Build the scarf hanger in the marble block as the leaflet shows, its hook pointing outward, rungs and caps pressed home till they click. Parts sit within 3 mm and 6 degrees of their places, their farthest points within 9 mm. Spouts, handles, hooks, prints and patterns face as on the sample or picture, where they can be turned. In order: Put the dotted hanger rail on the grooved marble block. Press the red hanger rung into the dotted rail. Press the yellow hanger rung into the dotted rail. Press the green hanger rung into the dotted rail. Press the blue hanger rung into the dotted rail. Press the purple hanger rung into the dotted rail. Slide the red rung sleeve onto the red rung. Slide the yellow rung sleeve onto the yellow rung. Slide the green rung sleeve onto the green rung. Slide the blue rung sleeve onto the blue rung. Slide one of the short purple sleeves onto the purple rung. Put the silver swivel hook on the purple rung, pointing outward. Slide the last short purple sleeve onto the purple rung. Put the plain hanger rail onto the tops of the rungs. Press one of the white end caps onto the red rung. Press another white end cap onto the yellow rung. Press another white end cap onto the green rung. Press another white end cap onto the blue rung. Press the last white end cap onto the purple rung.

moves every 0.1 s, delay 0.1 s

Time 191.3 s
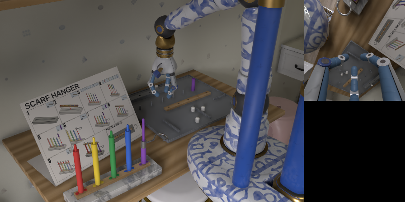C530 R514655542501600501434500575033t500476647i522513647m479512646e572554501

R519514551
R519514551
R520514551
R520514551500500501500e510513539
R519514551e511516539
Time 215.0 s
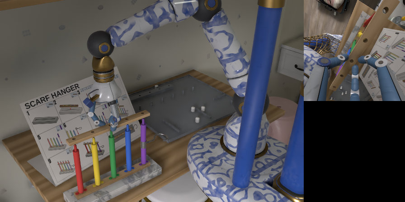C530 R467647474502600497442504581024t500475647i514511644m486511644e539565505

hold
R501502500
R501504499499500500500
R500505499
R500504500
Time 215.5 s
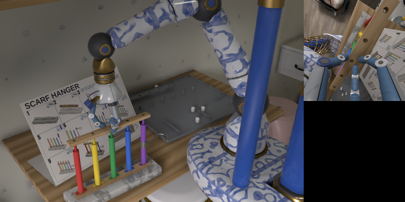C530 R467649474502600496442505581024t500475647i514511644m486511644e538565505

R500504500
R501504500
R500503500
R500502500
hold
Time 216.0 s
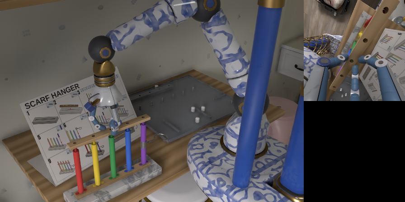C530 R467650474502600496442505581024t500475647i514511644m486511644e538566506

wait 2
R500501500
R500503500
R501506500
R501508501
R500507501
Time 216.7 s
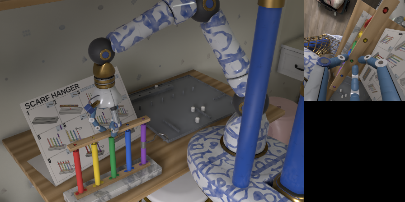C530 R467652474502600496442505581024t500475647i514511644m486511644e537566506

R500505500t500507497i498497498m502497498
Rt500502499i499499499m501499499
R500501500t500499500i501500500m499500500
Rt500499500i501500500m499500500
Rt500498500i502501500m498501500
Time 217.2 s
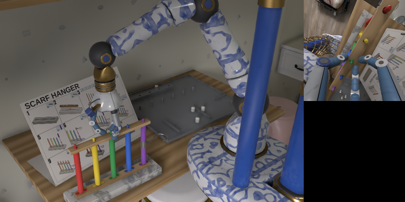C530 R467654474502600496442505581026t500474647i514511644m485511644e537566506

Rt500498500i503501500m497501500
Rt500494500i508503501m493503501
Rt500494500i510504502m490504502
Rt500496500i509503502m491503502
Rt500499500i507502502m493502502
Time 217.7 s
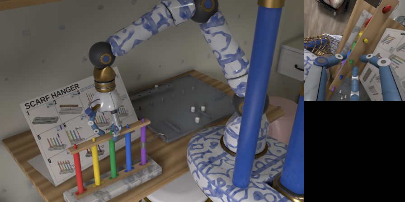C530 R467655474502600496442505581041t500468647i522515645m478515645e537566506

Rm496501501
hold
hold
R500497500t500498500i503502500m497502500
R501493501t500503500i497498500m502499500
R504484506500499499500t500506500i496497500m504498500
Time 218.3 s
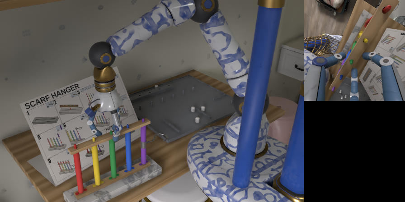C530 R467654474502600496442505581050t500467647i528516647m472517646e537566506

R508478514500498499500t500506500m504498500
R514479527500496500500t500506500i495497500m504498500
R521486538500493500500m504497500
R527496545500492500500t500504499i496498499m503498499e533488506
R529505547500492500500t500501500i499500500m501499500
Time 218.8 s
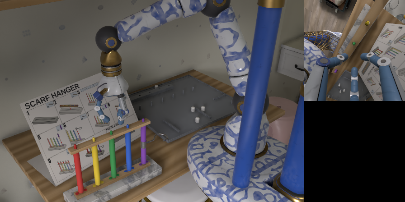C530 R474645486503600496436505576035t500475647i522512647m477513646e551560507

R531512546500491500500m501499500
R532517543500491500500
R534520541501492500500
R535522540501492500500
R536523538501492500500
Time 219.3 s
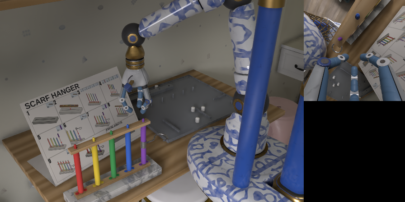C530 R491654510502600497425504566033t500475647i521512647m479512646e564556504

R536524537501492501500
R536524537501491501500
R536524537501491500500
R536525536501492500500
R535525536501492500500
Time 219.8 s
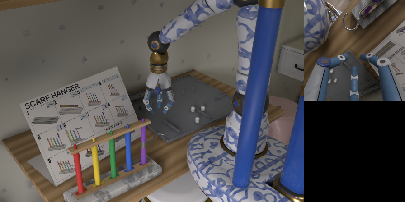C530 R511667529502600497415503553033t500475647i521512647m479512646e569555504

R536525537501492500500
R536525537501492501500
R536525537501492501500
R535524537502491500500
R535525537502491500500e511510532
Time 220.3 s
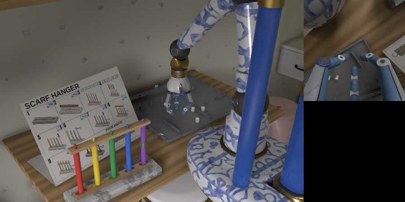C530 R530680549500600498408501540033t500475647i521512647m479512646e572558516

R535525537502492500500e514512534
R534524536501493500500
R531522533501493500500
R523516525502494500500
R515510516502496500500
